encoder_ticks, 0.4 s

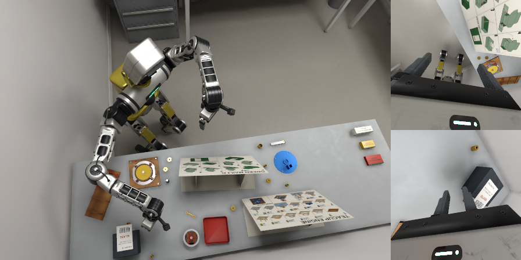R joints 113 61 -121 76 79 -86 7, 492 -522 112, 3 -41 -91, 12 -90 41, 30. L joints 142 1 -123 57 -32 99 -135, 449 18 363, 0 0 -100, 0 -100 0, 110. Torso joints 349. Base. Camera 639 -383 1329, -20 30 -93, 81 59 2
3329,2741,676,2913,2947,1069,2124,30,3664,2058,648,2700,1684,3171,510,110,349,0,0,2048

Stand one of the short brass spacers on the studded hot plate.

3259,2694,688,2772,2872,1171,2433,30,3663,2057,649,2699,1685,3172,510,110,349,0,0,2048
